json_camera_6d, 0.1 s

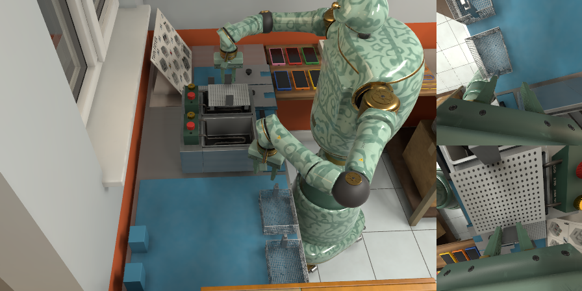R 40 -269 1586, 1 66 75, -100 3 -2, 30. L 155 91 1293, 2 67 75, -88 -34 32, 50. Base. Camera 1226, -1 -66 -75
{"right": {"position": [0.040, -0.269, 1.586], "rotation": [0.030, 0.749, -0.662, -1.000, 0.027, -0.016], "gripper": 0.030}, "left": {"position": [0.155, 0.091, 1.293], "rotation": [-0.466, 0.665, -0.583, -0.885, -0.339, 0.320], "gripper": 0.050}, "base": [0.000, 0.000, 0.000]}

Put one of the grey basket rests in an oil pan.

{"right": {"position": [0.039, -0.267, 1.588], "rotation": [0.030, 0.747, -0.664, -1.000, 0.026, -0.015], "gripper": 0.000}, "left": {"position": [0.155, 0.091, 1.293], "rotation": [-0.466, 0.665, -0.583, -0.885, -0.339, 0.320], "gripper": 0.050}, "base": [0.000, 0.000, 0.000]}
